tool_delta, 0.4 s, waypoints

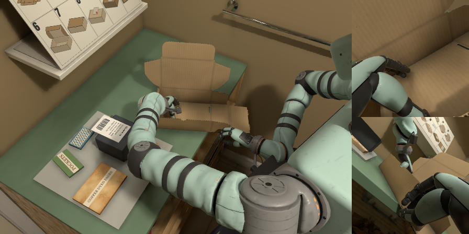R 198 849 592, -48 79 39, -62 -61 49, 5, tips 12 31 104, 18 48 105, 3 48 105. L 25 859 721, 37 93 1, -7 4 -100, 81, tips 13 11 103, 18 -89 104, 4 -89 106. Base. Camera 1695, 2 77 63, 100 -3 0

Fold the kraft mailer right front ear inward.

R500501501500499502499t500501500i500500500m501500500 L496502509496500498500t500500500i500500500m493501501 B500500500
